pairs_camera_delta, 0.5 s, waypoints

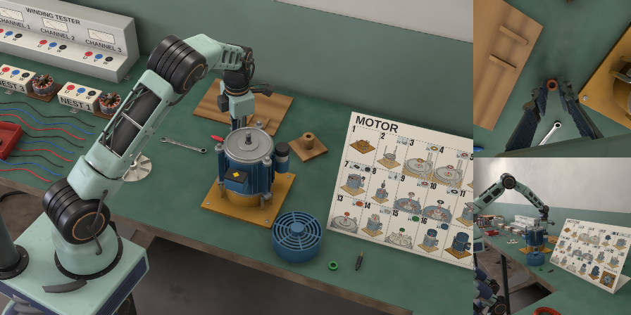R 6 -51 1885, 2 69 72, 39 66 -64, 22. Camera 1358, -2 -69 -73

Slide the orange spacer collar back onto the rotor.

position x=+2 y=-97 z=-161 rotation rx=+0.1 ry=-0.1 rz=+0.1 grip=-9
